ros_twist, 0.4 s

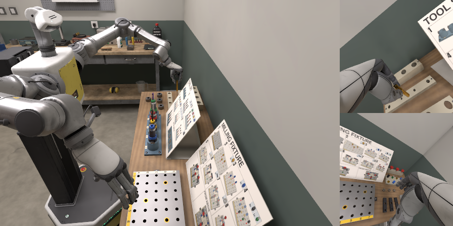R 413 -618 294, 0 0 -100, 81 -59 0, 104, tips 9 -10 133, 25 112 135, 7 113 135, -11 113 131. L 701 304 168, 6 0 -100, -100 4 -6, 1, tips 16 -36 134, 18 -59 135, 7 -49 68, -11 -46 60. Base. Camera 524 -953 735, 8 83 -55, 100 -10 0

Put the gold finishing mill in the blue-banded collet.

right_twist: {linear: {x: 0.000, y: 0.000, z: 0.000}, angular: {x: 0.00, y: 0.00, z: 0.00}}
right_gripper: {position: 0.104}
right_thumb: {thumb_x: 0.000, thumb_y: 0.000, thumb_z: 0.000}
right_index: {index_x: 0.000, index_y: 0.000, index_z: 0.000}
right_middle: {middle_x: 0.000, middle_y: 0.000, middle_z: 0.000}
right_ring: {ring_x: 0.000, ring_y: 0.000, ring_z: 0.000}
left_twist: {linear: {x: -0.083, y: -0.219, z: 0.039}, angular: {x: 0.01, y: -0.01, z: -0.14}}
left_gripper: {position: 0.000}
left_thumb: {thumb_x: 0.000, thumb_y: 0.000, thumb_z: 0.000}
left_index: {index_x: 0.000, index_y: 0.000, index_z: 0.000}
left_middle: {middle_x: 0.000, middle_y: 0.000, middle_z: 0.000}
left_ring: {ring_x: 0.000, ring_y: 0.000, ring_z: 0.000}
cmd_vel: {linear: {x: 0.000, y: 0.000}, angular: {z: 0.000}}
